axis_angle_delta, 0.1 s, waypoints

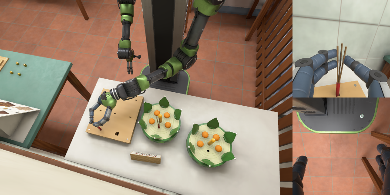R 33 -226 582, -1 0 -100, 100 10 -1, 126, tips 0 -75 146, 12 74 147, -12 74 147. L 611 -174 948, 96 -26 -10, -26 -97 2, 9, tips 0 12 145, 12 -14 147, -12 -13 146. Base. Camera 774 187 1713, -39 -19 -90, -25 96 -9

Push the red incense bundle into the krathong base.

right position: 0.0 0.0 0.0; rotation: 0.25 -0.76 0.60 0.3; index: 0.0 0.0 0.0; middle: 0.0 0.0 0.0
left position: 0.0 0.0 2.8; gripper: 0.0; thumb: 0.0 -0.8 -0.3; index: 0.0 0.9 -0.3; middle: 0.0 0.6 -0.2
base: -0.1 0.0 0.0
